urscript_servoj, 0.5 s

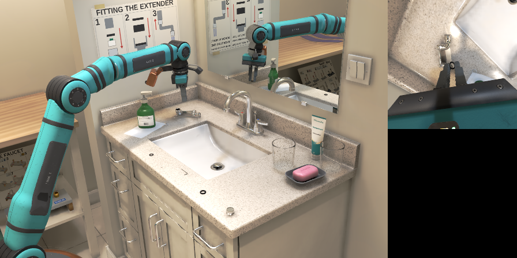R joints -59 26 65 1 84 -130, 508 748 104, 3 9 -100, 15 -99 -8, 13. Base. Camera 927 -971 733, -20 89 -41, 98 19 -6
servoj([-1.0271, 0.4493, 1.1392, 0.0205, 1.4610, -2.2633])
rq_move(225)
set_base([0.000, 0.000, 0.0000])

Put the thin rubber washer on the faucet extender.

servoj([-1.0860, 0.4176, 1.2060, 0.0242, 1.4046, -2.1653])
rq_move(228)
set_base([0.000, 0.000, -0.0004])
